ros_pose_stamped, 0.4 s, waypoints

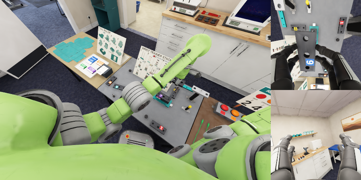R 423 -742 652, 40 -84 37, -84 -50 -21, 126, tips 18 -74 147, 18 74 147, -18 74 147, -18 -74 147. L 471 -165 329, 2 -1 -100, -90 43 -3, 43, tips 18 3 145, 18 -56 147, -18 -56 147, -18 4 146. Base. Camera 100 9 799, 49 10 -87, 19 -98 0
right_pose: {position: {x: 0.4225, y: -0.7422, z: 0.6517}, orientation: {x: 0.438, y: -0.353, z: 0.746, w: 0.357}}
right_gripper: {position: 0.1261}
right_thumb: {thumb_x: 0.0184, thumb_y: -0.0739, thumb_z: 0.1466}
right_index: {index_x: 0.0184, index_y: 0.0738, index_z: 0.1467}
right_middle: {middle_x: -0.0184, middle_y: 0.0738, middle_z: 0.1467}
right_ring: {ring_x: -0.0184, ring_y: -0.0738, ring_z: 0.1467}
left_pose: {position: {x: 0.4714, y: -0.1650, z: 0.3292}, orientation: {x: -0.534, y: 0.845, z: -0.010, w: 0.008}}
left_gripper: {position: 0.0432}
left_thumb: {thumb_x: 0.0182, thumb_y: 0.0034, thumb_z: 0.1454}
left_index: {index_x: 0.0184, index_y: -0.0557, index_z: 0.1466}
left_middle: {middle_x: -0.0184, middle_y: -0.0557, middle_z: 0.1467}
left_ring: {ring_x: -0.0184, ring_y: 0.0036, ring_z: 0.1455}
base: {forward: 0.0000, left: 0.0000, turn_left: 0.000}

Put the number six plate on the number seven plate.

right_pose: {position: {x: 0.4219, y: -0.7420, z: 0.6520}, orientation: {x: 0.438, y: -0.353, z: 0.746, w: 0.357}}
right_thumb: {thumb_x: 0.0184, thumb_y: -0.0738, thumb_z: 0.1467}
right_index: {index_x: 0.0184, index_y: 0.0736, index_z: 0.1467}
right_middle: {middle_x: -0.0184, middle_y: 0.0736, middle_z: 0.1467}
right_ring: {ring_x: -0.0184, ring_y: -0.0736, ring_z: 0.1467}
left_pose: {position: {x: 0.4710, y: -0.1635, z: 0.1762}, orientation: {x: -0.534, y: 0.845, z: -0.021, w: 0.013}}
left_gripper: {position: 0.0282}
left_thumb: {thumb_x: 0.0182, thumb_y: -0.0207, thumb_z: 0.1303}
left_index: {index_x: 0.0184, index_y: -0.0068, index_z: 0.1386}
left_middle: {middle_x: -0.0184, middle_y: -0.0067, middle_z: 0.1387}
left_ring: {ring_x: -0.0184, ring_y: -0.0315, ring_z: 0.1204}
base: {forward: 0.0001, left: 0.0000, turn_left: 0.000}
